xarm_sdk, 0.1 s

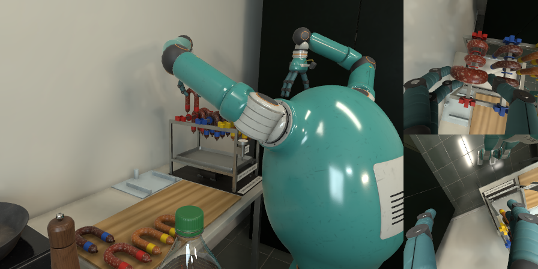R 329 -279 402, 0 0 -100, 0 100 0, 126, tips 0 -75 146, 12 74 147, -12 74 147. L 635 71 389, 30 -36 -88, -86 -50 -9, 52, tips 0 38 145, 12 -42 147, -12 -21 144. Base. Camera -476 757 504, 81 -54 -23, -55 -83 1
right.set_servo_cartesian([329.3, -278.8, 402.5, 179.9, 0.1, 179.9])
right.set_gripper_position(850)
right.move_thumb(0.0, -74.9, 145.6)
right.move_index(11.5, 73.7, 146.7)
right.move_middle(-11.5, 73.7, 146.7)
left.set_servo_cartesian([634.7, 71.4, 388.8, -174.3, -27.7, -62.4])
left.set_gripper_position(352)
left.move_thumb(0.0, 37.7, 144.9)
left.move_index(11.5, -41.9, 146.6)
left.move_middle(-11.5, -21.2, 143.8)
base.move(0.0, 0.0, 0.0)

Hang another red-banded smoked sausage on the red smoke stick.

right.set_servo_cartesian([329.3, -278.7, 402.3, 179.9, 0.1, 179.9])
right.move_index(11.5, 73.6, 146.8)
right.move_middle(-11.5, 73.6, 146.8)
left.set_servo_cartesian([634.8, 71.0, 360.5, -173.7, -24.4, -61.7])
left.set_gripper_position(252)
left.move_thumb(0.0, 20.9, 141.8)
left.move_index(11.5, -19.3, 143.0)
left.move_middle(-11.5, -21.3, 144.0)
